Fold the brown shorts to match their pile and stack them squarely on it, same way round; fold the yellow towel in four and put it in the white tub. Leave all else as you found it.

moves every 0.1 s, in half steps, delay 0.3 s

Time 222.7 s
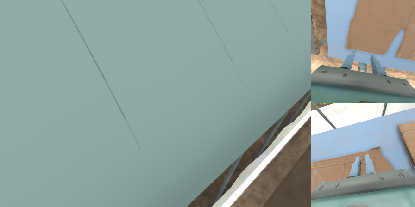C541 R590742522539579452423499436014e496701567 L596721640500600500423500436046e617682709

B502504508
B506512520
R502500502 B511521534
B514528544
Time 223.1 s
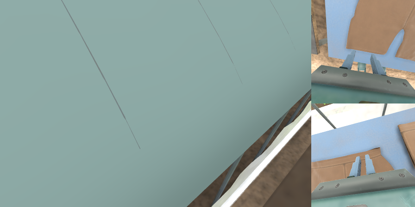C541 R592742522540579453424500435014e498701568 L597721641500600500423500436046e618682711

B515531550
B515531551
B514528548
B511523540
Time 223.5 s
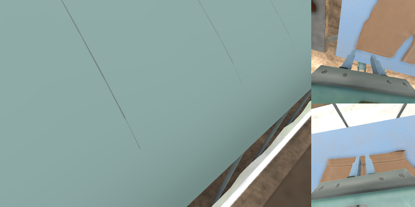C541 R622742539545579458432500426014e523701572 L613721657500600500432500427046e625682728

B508516528
B504508513
L498498498
R498500498502500500500
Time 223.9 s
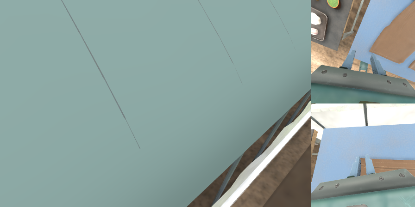C541 R649742559550579464441499419014e547701580 L626721675500600500441500419046e629682747

hold
hold
hold
hold
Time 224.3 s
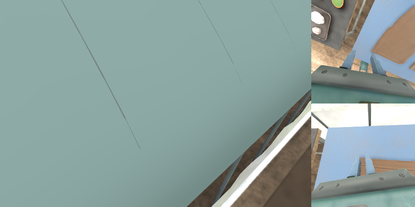C541 R650742559550579464442500419014e547701580 L626721675500600500441500419046e629682748

R502504500500502500536 L493510495500502500504
R502508502500504500500 L485524490500504500500
R504512502498506500500 L476538485500506500500
R506514501498508500500 L470546481500508500500
R506516501498510502500 L467552480500510500500
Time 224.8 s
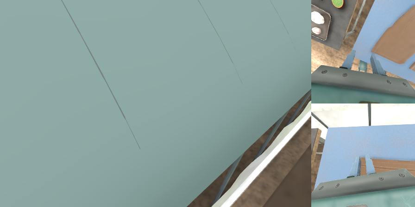C541 R650742559549579464441500419024e548701580 L625722674500600500441500420049e630683747

R506516501498512502500 L467552480500510500500
R506516501500512500500 L467552480500510500500
R506518501498512500500 L467552480500510500500
R506522499498512502500 L467554480498512500500e507510475
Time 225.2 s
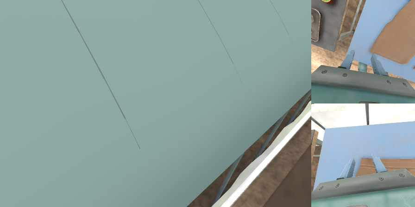C541 R652745560546579460436498423050e551703584 L619732671500600500436500423050e631685743

R506524503498514502500 L470554481498512500500
R502528502500512500500 L472556485500512500500
R502532502500510498500 L474558485500510500500
R504536502502508498500 L476558487500508500500
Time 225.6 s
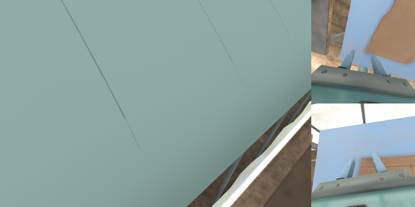C541 R653749560542579455429497429050e555705589 L612744666500600500430500429050e633688737

R504540503502506498500 L479558490500508500500
R502540502502504498500 L487554493498506500500
R500538502502502498500 L494550497498504500500
R500530500 L500538498500502500500e503512496
